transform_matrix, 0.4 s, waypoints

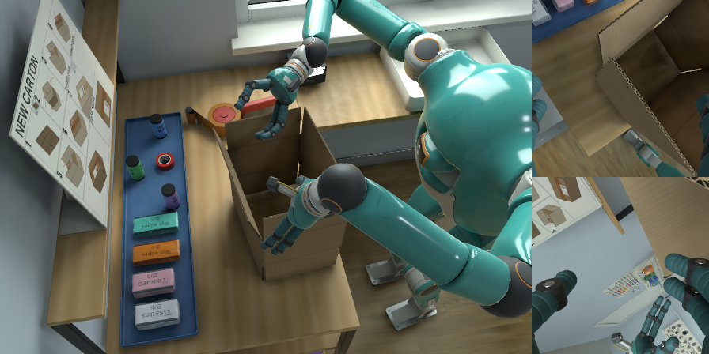R 581 -141 387, 83 54 -17, -41 37 -83, 75, tips 0 -47 145, 12 45 147, -12 46 147. L 590 115 384, 20 -43 -88, -66 -72 20, 126, tips 0 76 145, 12 -74 146, -12 -73 147. Base. Camera 756 544 1144, -17 -56 -81, -95 31 -2
right matrix: 0.384 -0.410 0.828 0.581 -0.757 0.374 0.536 -0.141 -0.529 -0.832 -0.167 0.387; gripper: 0.075; thumb: 0.000 -0.047 0.145; index: 0.012 0.045 0.147; middle: -0.012 0.046 0.147
left matrix: 0.721 -0.665 0.197 0.590 -0.545 -0.719 -0.432 0.115 0.429 0.204 -0.880 0.384; gripper: 0.126; thumb: 0.000 0.076 0.145; index: 0.012 -0.074 0.146; middle: -0.012 -0.073 0.147
base: 0.000 0.000 0.000

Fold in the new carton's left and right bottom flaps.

right matrix: 0.588 -0.562 0.582 0.581 -0.375 0.447 0.812 -0.181 -0.716 -0.696 0.052 0.399; gripper: 0.076
left matrix: 0.844 -0.481 0.237 0.561 -0.355 -0.833 -0.425 0.083 0.402 0.274 -0.874 0.407; thumb: 0.000 0.075 0.145; middle: -0.012 -0.074 0.146
